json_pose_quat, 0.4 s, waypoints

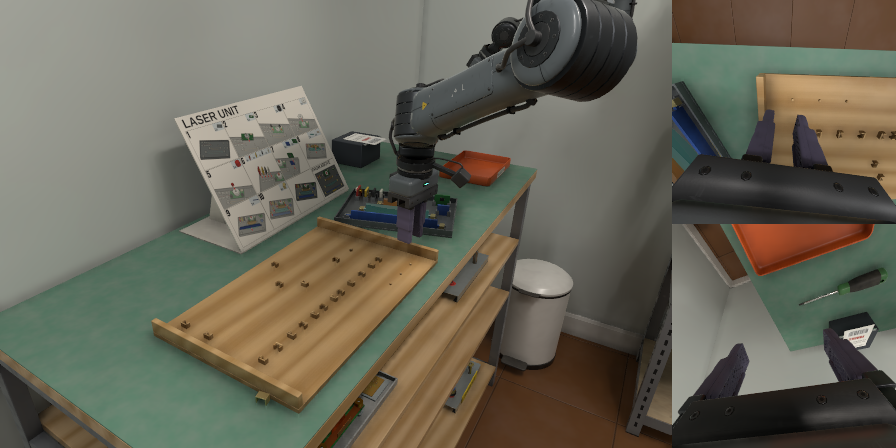R 398 -400 203, 48 -1 -88, 1 100 0, 94. L 175 242 71, 1 0 -100, 3 100 0, 26. Base. Camera -256 975 499, 58 -69 -44, -76 -64 0
{"right": {"position": [0.398, -0.400, 0.203], "rotation": [0.248, 0.005, 0.969, -0.002], "gripper": 0.094}, "left": {"position": [0.175, 0.242, 0.071], "rotation": [0.003, 0.018, 1.000, 0.001], "gripper": 0.026}, "base": [0.000, 0.000, 0.000]}

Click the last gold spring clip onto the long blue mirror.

{"right": {"position": [0.397, -0.401, 0.203]}, "left": {"position": [0.159, 0.389, 0.071], "rotation": [0.002, 0.213, 0.977, 0.002]}}
